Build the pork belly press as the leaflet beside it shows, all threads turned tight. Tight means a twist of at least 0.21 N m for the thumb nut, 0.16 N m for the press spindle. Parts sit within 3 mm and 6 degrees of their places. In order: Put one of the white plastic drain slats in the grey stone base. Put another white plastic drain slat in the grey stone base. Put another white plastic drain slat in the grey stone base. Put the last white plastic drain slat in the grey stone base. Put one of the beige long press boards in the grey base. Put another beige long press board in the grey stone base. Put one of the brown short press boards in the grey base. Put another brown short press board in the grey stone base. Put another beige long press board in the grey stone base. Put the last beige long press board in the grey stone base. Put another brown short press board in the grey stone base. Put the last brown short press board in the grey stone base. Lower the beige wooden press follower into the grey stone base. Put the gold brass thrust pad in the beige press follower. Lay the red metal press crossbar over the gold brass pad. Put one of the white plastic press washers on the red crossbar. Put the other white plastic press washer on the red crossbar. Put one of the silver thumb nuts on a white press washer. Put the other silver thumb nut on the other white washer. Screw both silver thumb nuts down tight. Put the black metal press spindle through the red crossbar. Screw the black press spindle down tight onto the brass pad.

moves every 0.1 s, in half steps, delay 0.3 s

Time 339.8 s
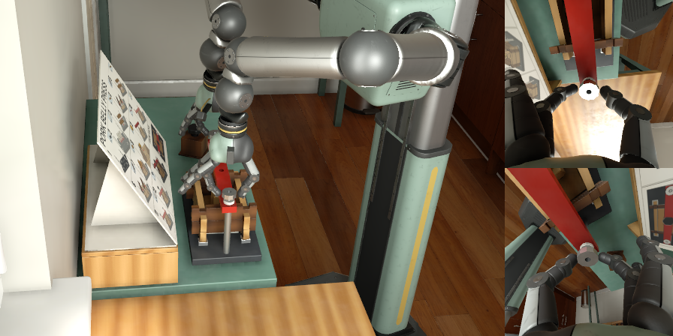C533 R490722629501598520404496527033t500473645i523577645m500523646r477578645e479615679 L499720567500600500600500495035t500528645i523402633m500474647r477401632e556622526

R500494500480446499500t500502500i500519487m500499500r500518487 L502498501500452500500t500498500i500497497m500502500r500498499
R500494500475436496500t500505500m500496500r500513490 L501496503499442502500t500495500m500505500e498506499
R500494500476438494500 L503496504497444501500
R501496503484462496500t500505500i500504497m500496500 L503498504498466499500t500495500m500505500
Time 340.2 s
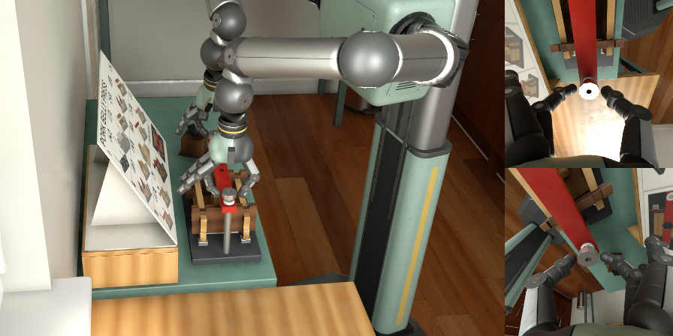C533 R490722628499599515401497512036t500472645i523590638m500526646r477592637e478613683 L499720567500600500600500508037t500528645i523398630m500474647r477397629e556623526

R499498502494486499500t500502500m500499500 L502500501500488500500t500499500m500501500
R500498500t500503499i500499501m500496499r500499501 Lt500497499i500497498m500506498r500501501
Rt500507498i500496504m500490497r500496503 Lt500493498i500501500m500511496r500504504
Rt500510497i500493506m500487496r500494505 Lt500491497i500504503m500514495r500508507
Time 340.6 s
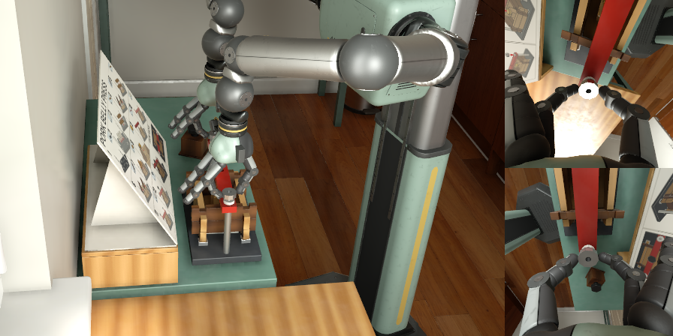C533 R490721628500600500403500477029t500475645i523603629m500522646r477602629e477613692 L499720567500600499592500540028t500524645i523401632m500478647r477397629e556623526

Ri500494505r500494505 Li500506505
R502498501500526500500t500511497i500494505m500487496r500494505 L502498501500526500500t500491497i500506505m500514496r500507505
R502498501500574500500i500494505r500493505 L502498501501572498500i500507505r500507505e496488507
R502498501498606499500i500493505r500493504 L501498503501606498500i500506504
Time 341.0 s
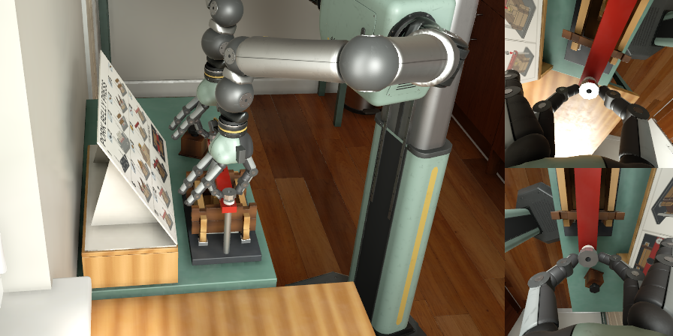C533 R490721628500600500403500476027t500476645i523598633m500520646r477598633e477613692 L499720567500600500592500540026t500523644i523403634m500479646r477402633e556623526

R502498501498614499500r500493504 L501498503500614500500i500505503r500507504
R502498501500616500500r500493504e493516501 L503498504500616500500i500506503r500506504e497480510
R502498501500616500500i500497502r500494504 L503498504500616500500
R502498501500618500500i500497502r500494503 L504498502500618500500i500506503r500505503e497476514
